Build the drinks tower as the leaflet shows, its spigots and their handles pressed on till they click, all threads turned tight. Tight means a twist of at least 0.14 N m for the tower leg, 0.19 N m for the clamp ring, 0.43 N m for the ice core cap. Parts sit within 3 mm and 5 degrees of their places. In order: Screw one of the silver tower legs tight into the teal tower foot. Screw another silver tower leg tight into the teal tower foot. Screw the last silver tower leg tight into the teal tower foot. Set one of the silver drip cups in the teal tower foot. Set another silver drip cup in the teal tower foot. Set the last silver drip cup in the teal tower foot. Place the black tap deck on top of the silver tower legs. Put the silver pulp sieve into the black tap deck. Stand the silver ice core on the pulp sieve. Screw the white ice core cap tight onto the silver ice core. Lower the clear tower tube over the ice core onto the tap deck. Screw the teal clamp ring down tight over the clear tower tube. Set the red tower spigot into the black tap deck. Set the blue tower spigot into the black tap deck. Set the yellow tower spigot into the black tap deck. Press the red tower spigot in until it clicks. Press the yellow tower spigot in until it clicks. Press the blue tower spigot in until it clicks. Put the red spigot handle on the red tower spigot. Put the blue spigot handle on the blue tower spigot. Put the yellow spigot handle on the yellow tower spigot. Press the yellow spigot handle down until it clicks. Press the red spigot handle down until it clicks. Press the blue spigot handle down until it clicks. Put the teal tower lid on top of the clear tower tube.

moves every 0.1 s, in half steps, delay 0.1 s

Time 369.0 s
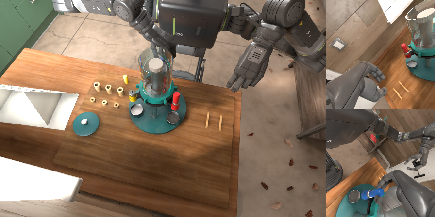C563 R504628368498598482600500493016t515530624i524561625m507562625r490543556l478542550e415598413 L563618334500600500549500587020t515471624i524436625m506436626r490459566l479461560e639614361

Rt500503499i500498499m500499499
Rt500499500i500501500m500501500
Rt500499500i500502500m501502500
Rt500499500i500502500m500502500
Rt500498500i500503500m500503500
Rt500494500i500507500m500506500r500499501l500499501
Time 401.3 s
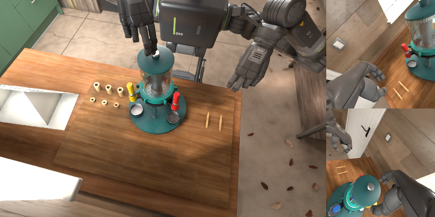C563 R490587347501600499532499405070t515504625i524589625m506590625r490540566l479539559e429576413 L563618334500600500549500587019t515470624i524435626m506436625r490460566l478461559e639614361

R386534542
R390534541
R390536541e443560562
R394538539e451558563
R398538540e458558560
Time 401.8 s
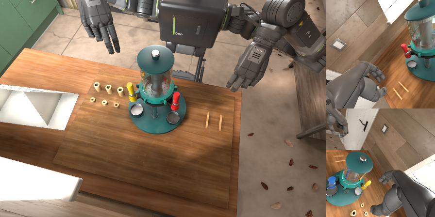C563 R462595356502600499532499405070t515504625i524589625m506590625r490540566l479539559e413589427 L563618334500600500549500587019t515470624i524435626m506436625r490460566l478461559e639615361

R407534535e465556553
R426528528e477540541
R450520518
R476510510
hold
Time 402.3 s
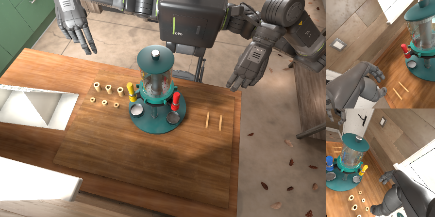C563 R444602362502600499532499405070t515504625i524589625m506590625r490540566l479539559e405601439 L562618334500600500549500587019t515470624i524435626m506436625r490460566l478461559e639614361

hold
R504496501
hold
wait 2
R506496503
hold
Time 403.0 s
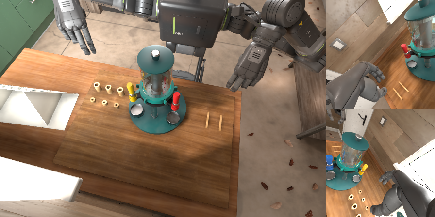C563 R443603362501600499532499405070t515504625i524589625m506590625r490540566l479539559e405601439 L563618334500600500549500587019t515470624i524435626m506436625r490460566l478461559e639614361

hold
R502498500
hold
hold
hold
hold
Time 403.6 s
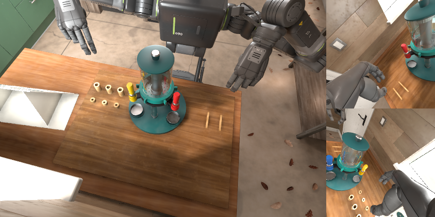C563 R444602362501600499532499405070t515504625i524589625m506590625r490540566l479539559e405601439 L563618334500600500549500587019t515470624i524435626m506436625r490460566l478461559e639614361

hold
hold
hold
hold
hold
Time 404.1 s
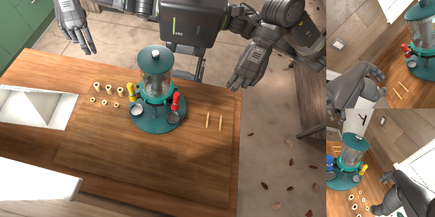C563 R444602362501600499532499405070t515504625i524589625m506590625r490540566l479539559e405601439 L563618334500600500549500587019t515470624i524435626m506436625r490460566l478461559e639614361

hold
hold
hold
hold
hold
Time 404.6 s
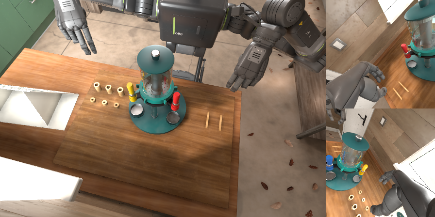C563 R444602362501600499532499405070t515504625i524589625m506590625r490540566l479539559e405601439 L563618334500600500549500587019t515470624i524435626m506436625r490460566l478461559e639614361

done
